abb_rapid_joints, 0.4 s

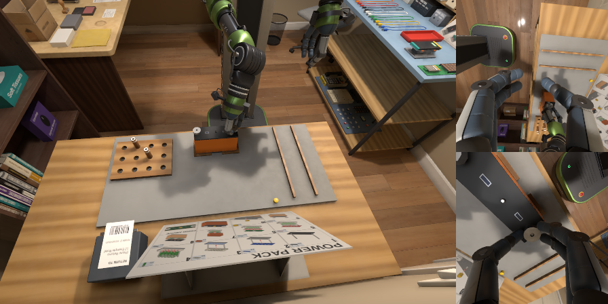R joints -13 13 71 -30 -60 -125, 575 -152 126, -5 2 -100, -84 54 6, 23, tips 0 -22 145, 12 16 145, -12 20 146. L joints -21 -5 123 -13 -80 -161, 454 104 306, 0 -1 -100, 100 0 0, 30, tips 0 24 145, 12 -23 146, -12 -23 147. Torso joints 840. Base. Camera 1040 -245 688, -54 9 -84, 11 99 3
T_ROB_R: MoveAbsJ [-12.8,12.9,71.5,-29.7,-60.4,-125.4], vmax, fine, tool0;
T_ROB_R: g_MoveTo 22.5;
T_ROB_R: Set_thumb [0.0,-21.6,144.9];
T_ROB_R: Set_index [11.5,16.3,145.2];
T_ROB_R: Set_middle [-11.5,19.7,146.5];
T_ROB_L: MoveAbsJ [-20.8,-5.5,123.1,-12.8,-79.5,-161.1], vmax, fine, tool0;
T_ROB_L: g_MoveTo 29.6;
T_ROB_L: Set_thumb [0.0,23.9,145.0];
T_ROB_L: Set_index [11.5,-22.5,146.5];
T_ROB_L: Set_middle [-11.5,-23.1,146.6];
Set_torso [840.0];
Set_base [0.0,0.0,0.0];

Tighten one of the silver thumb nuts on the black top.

T_ROB_R: MoveAbsJ [-9.6,9.8,75.5,-11.9,-48.6,-160.2], vmax, fine, tool0;
T_ROB_R: g_MoveTo 3.4;
T_ROB_R: Set_thumb [0.0,-11.1,141.7];
T_ROB_R: Set_index [11.5,11.9,144.0];
T_ROB_R: Set_middle [-11.5,11.8,143.9];
T_ROB_L: g_MoveTo 29.7;
T_ROB_L: Set_thumb [0.0,23.1,144.9];
T_ROB_L: Set_index [11.5,-22.2,146.4];
T_ROB_L: Set_middle [-11.5,-23.2,146.5];
Set_base [0.1,0.0,0.0];
